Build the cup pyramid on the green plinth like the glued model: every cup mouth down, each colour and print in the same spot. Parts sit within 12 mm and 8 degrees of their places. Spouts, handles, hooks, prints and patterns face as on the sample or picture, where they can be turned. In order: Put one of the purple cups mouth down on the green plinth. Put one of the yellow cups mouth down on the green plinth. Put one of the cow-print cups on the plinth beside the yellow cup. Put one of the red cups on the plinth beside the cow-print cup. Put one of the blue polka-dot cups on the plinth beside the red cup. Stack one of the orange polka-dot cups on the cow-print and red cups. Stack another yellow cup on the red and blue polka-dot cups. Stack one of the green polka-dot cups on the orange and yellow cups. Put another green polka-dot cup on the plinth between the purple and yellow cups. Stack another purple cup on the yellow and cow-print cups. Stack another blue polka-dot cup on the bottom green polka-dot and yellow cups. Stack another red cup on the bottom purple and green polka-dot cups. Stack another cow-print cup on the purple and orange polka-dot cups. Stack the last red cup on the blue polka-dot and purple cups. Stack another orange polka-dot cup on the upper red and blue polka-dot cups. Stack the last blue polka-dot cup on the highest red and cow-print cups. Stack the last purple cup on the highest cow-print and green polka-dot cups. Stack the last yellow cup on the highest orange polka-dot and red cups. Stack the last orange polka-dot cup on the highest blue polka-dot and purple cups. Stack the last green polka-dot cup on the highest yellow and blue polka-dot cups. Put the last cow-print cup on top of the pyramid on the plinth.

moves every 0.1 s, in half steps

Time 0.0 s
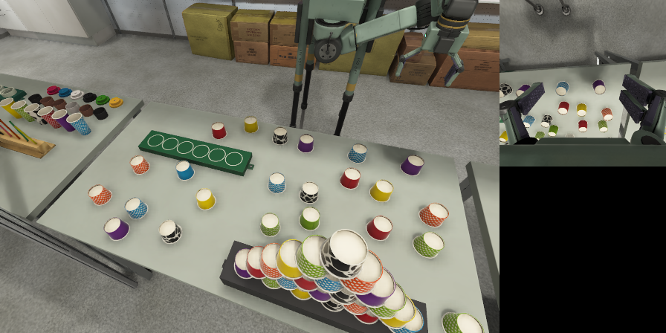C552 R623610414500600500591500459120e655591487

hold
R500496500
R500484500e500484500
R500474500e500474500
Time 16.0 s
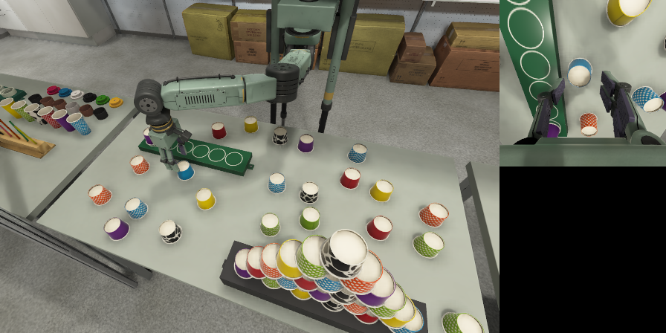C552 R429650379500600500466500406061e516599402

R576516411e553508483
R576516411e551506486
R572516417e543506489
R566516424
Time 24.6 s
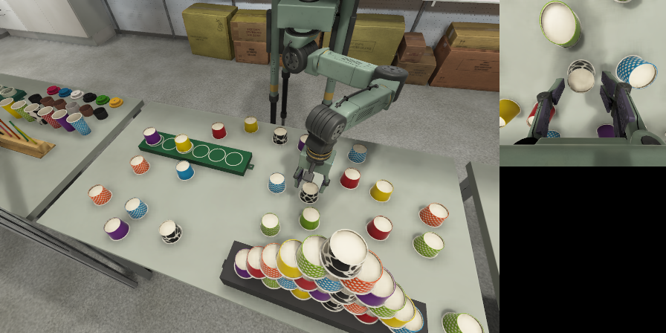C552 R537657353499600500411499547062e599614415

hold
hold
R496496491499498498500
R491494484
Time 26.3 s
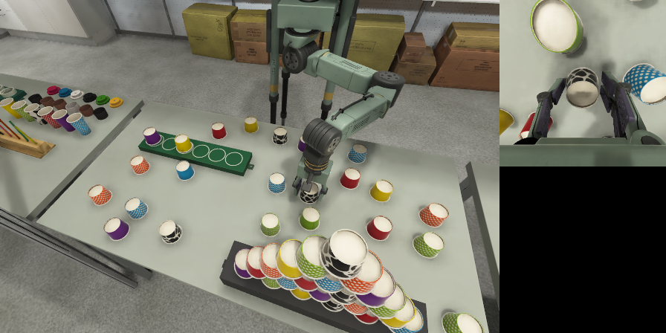C552 R536665351500600500411500545062e599619414

hold
hold
hold
R497500499498500501488
hold
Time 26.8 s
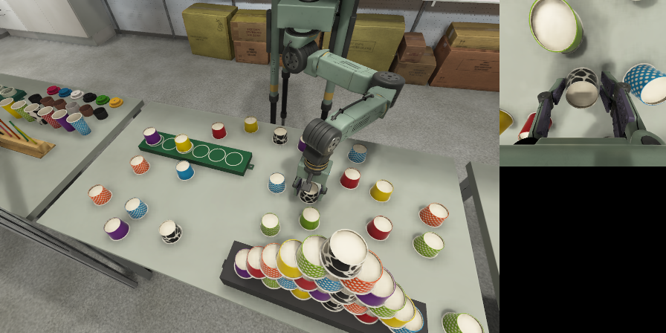C552 R536665351500600499411500545058e599619414

R500500500
hold
hold
hold
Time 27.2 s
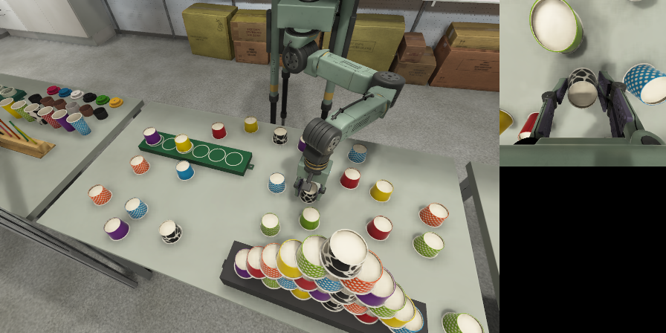C552 R536665351500600499411500545052e599619414

R500496500e500492500
R500488500e501486502
R495476504500492500500
R487464510500478500500
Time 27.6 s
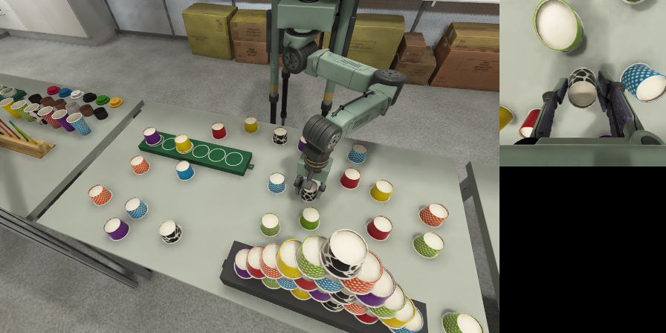C552 R536662351500600499409500542051e599617414

R474452517500468500500
R464448523500462500500e487464494
R454450529501460502500e481440495
R441454536501458502500e476436494
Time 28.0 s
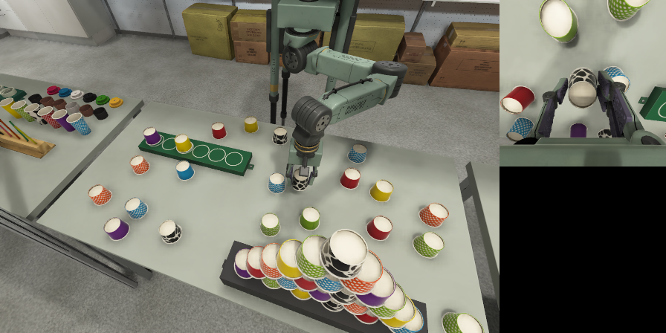C552 R529653355500600499402500519050e596609413

R433464542502460499500e470452490
R425474543500460500500e465472484
R415484547501458502500e460476481
R408490550501458502500e455478479
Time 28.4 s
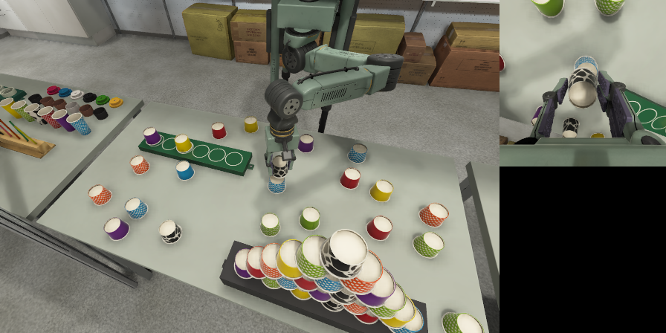C552 R514647364500600499400500490050e590601411

R403498554503458501500e445478475
R401502555500460500500e440480474
R399506555500460500500e436482476
R401508555501460502500e431494474
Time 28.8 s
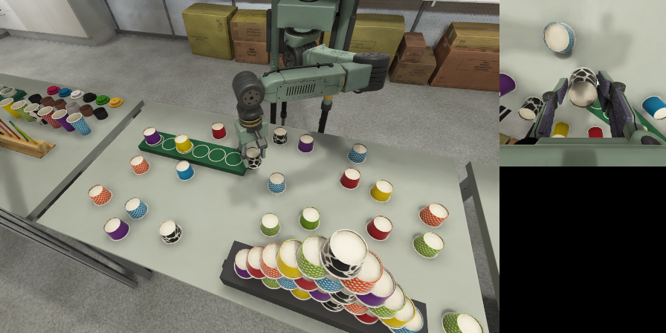C552 R494647375501600499407500462050e578597406

R398510556501458502500e424500472
R399512555501458502500e421498475
R400514553501458502500e420490483
R402514552501458502500e418488488
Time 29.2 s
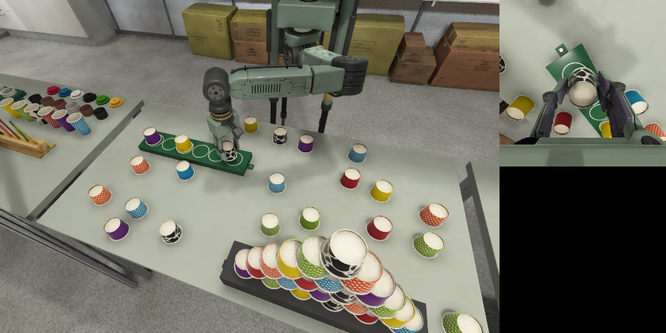C552 R470650388500600500425500434050e561595401

R406514551500460500500e416490490
R412514548500460500500e418492494
R417514546501458502500e422492499
R428514542501460502500e434494503
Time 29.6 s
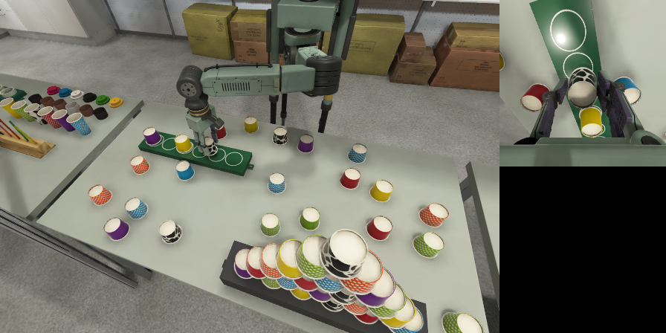C552 R454652397501600500444500417050e544593399

R439512535499462503500
R449512529498462501500
R466512518500470500500
R484510509
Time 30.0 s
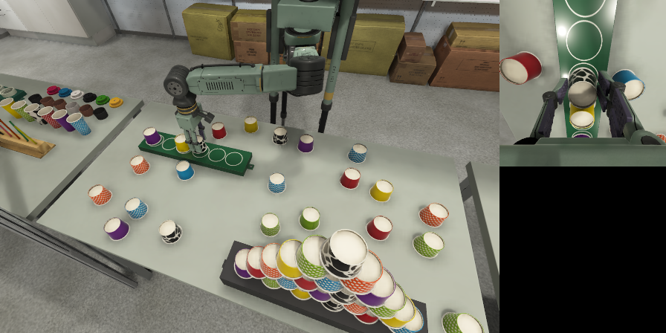C552 R443655403501600500468500405050e533593400

R496508501
hold
hold
hold
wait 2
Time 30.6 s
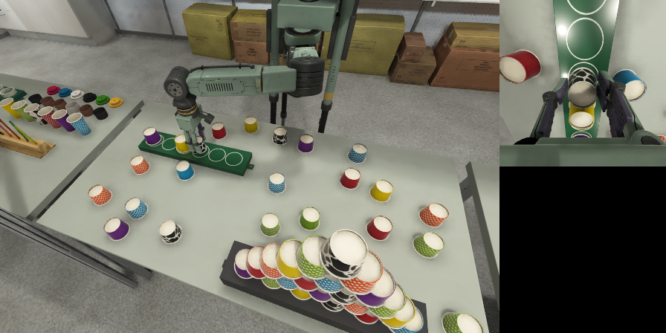C552 R443656403500600500468500405050e533594400

R502508499
R504516499
R502518499
R500512500500500500511
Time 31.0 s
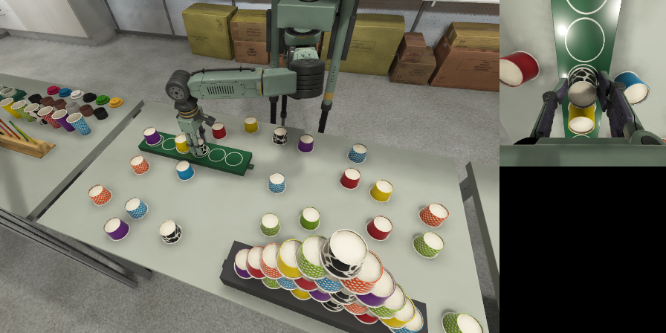C552 R443658403500600500468500405051e533595400

R500506500
hold
hold
R500496500
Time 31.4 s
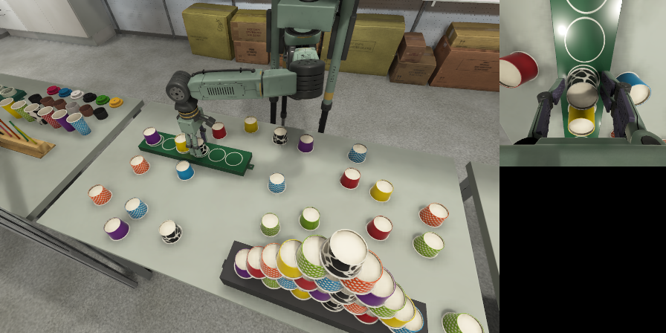C552 R443659403500600500468500405062e533595399

R500476500
R502456499
R521450494e521500498
R544458487
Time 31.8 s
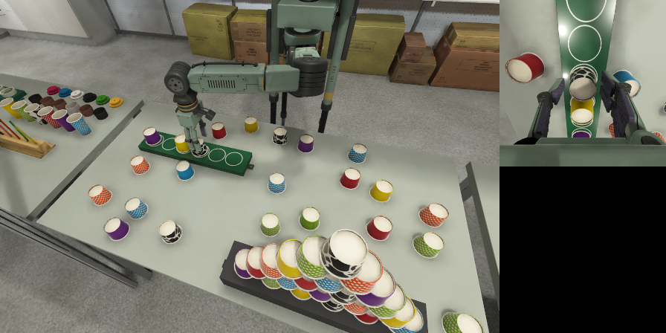C552 R446651402500600500468500405061e534594400

R573470477
R590480473
R604490469e604498506
R610498469500502500500e608500513
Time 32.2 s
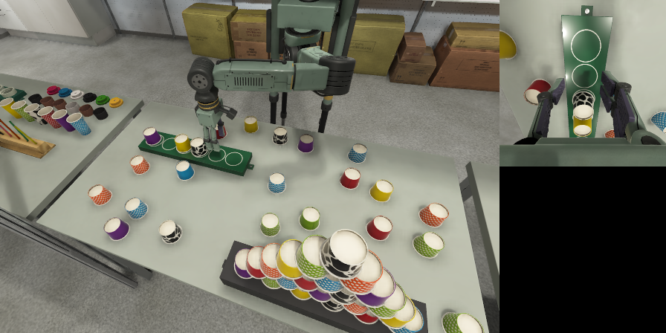C552 R464647396500600500468499405062e552594400

R610502469e606504518
R616506467e608512523
R615508465e602514528
R611510466e597518532
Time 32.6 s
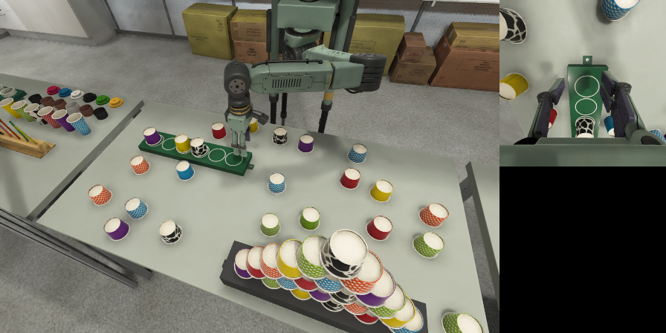C552 R488649390499600499468499405062e574596405

R611512466e594512540
R612512468502502499500e588502549
R610512469e583504551
R598510471499502498500e567512544
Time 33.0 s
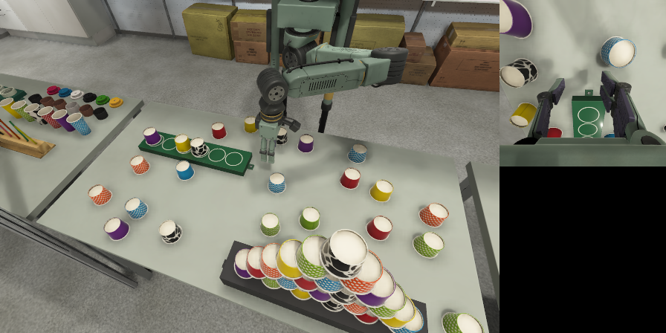C552 R511651383499600500467500406062e593598414

R583510475e556514538
R560508483e539514527
R532504489e519506514
R511502496e507500506
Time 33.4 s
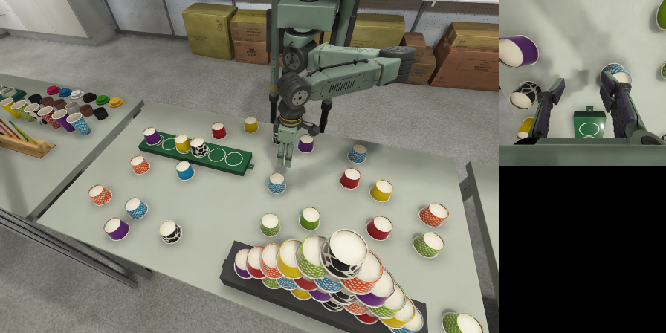C552 R521652380499600500466499406062e602601420

hold
hold
hold
B501503500
B502507500
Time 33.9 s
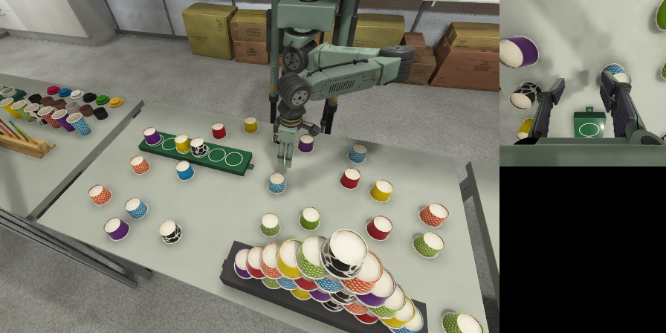C552 R521652380500600500466500406062e602601420

B505513500
B507517500
B509522500
B511526501
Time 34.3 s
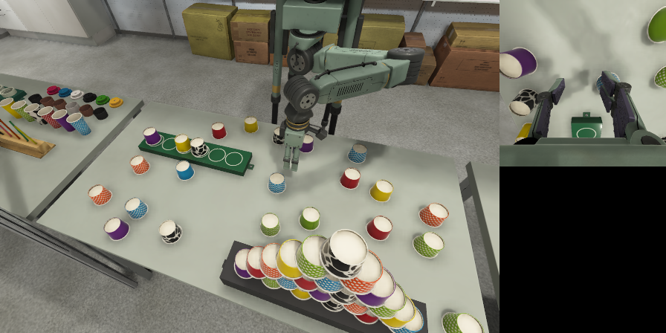C552 R526652376500600499466500406062e607600415

B513531501
B515535501
B516538500
B517540500
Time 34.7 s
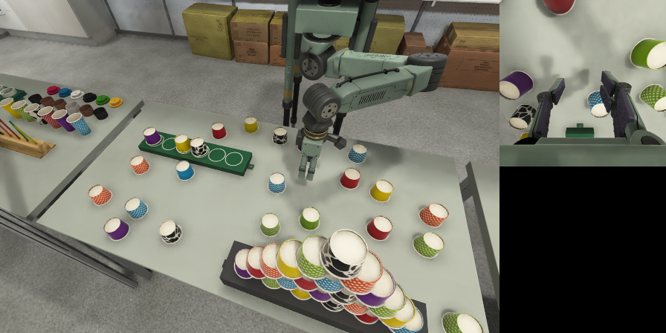C552 R536652367500600500466500406062e619601405

B518543500
B518545501
B519546501
B519545501
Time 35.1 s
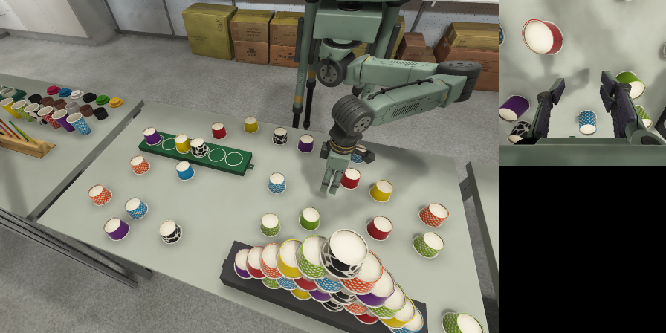C552 R553652352500600500467500406062e634601392

B519545500
B519545500
B518543501
B517542501
